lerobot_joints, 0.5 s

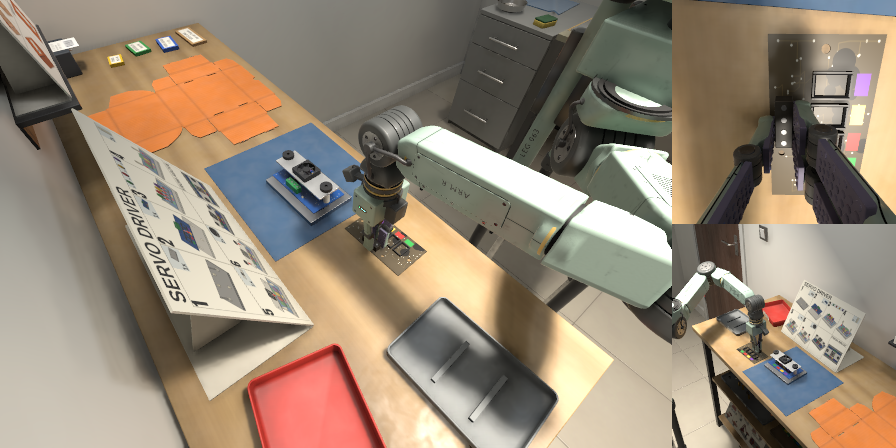R joints -39 106 86 126 74 84 -1, 571 -167 24, 0 0 -100, -100 -8 0, 13. Torso joints 618. Base. Camera 870 101 564, -38 -50 -78, -80 60 1
{"j1.pos": -38.8, "j2.pos": 106.3, "j3.pos": 85.7, "j4.pos": 125.8, "j5.pos": 74.4, "j6.pos": 84.0, "j7.pos": -1.5, "grip.pos": 11, "t1.pos": 618.2, "forward.pos": 0.0, "left.pos": 0.0, "turn_left.pos": 0.0}

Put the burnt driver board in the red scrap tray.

{"j1.pos": -39.7, "j2.pos": 109.4, "j3.pos": 79.0, "j4.pos": 123.2, "j5.pos": 68.0, "j6.pos": 88.2, "j7.pos": 1.0, "grip.pos": 5, "t1.pos": 618.2, "forward.pos": 0.0, "left.pos": 0.0, "turn_left.pos": 0.0}
